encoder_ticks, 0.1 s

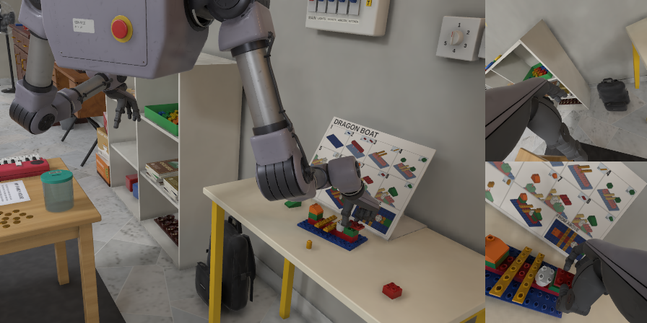R joints -11 22 87 0 -44 43, 407 -457 54, 2 6 -100, 85 -53 -1, 15, tips 15 25 109, 23 65 110, 5 45 63, -12 42 56, -28 40 51. L joints 1 25 109 21 -71 9, 487 386 219, 0 0 -100, -100 0 0, 96, tips 15 12 123, 26 -105 124, 5 -106 125, -16 -106 122, -40 -102 103. Torso joints 547. Base. Camera -768 -575 647, 87 35 -34, 39 -92 5
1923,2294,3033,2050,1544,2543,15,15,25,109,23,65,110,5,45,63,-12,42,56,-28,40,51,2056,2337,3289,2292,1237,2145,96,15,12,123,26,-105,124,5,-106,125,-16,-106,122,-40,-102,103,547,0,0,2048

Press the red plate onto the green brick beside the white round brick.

1913,2293,3025,2042,1587,2557,1,16,32,106,22,59,108,5,44,64,-12,42,56,-27,39,52,2057,2336,3289,2291,1237,2144,96,15,12,123,26,-105,124,5,-106,125,-16,-106,122,-40,-102,103,547,0,0,2048
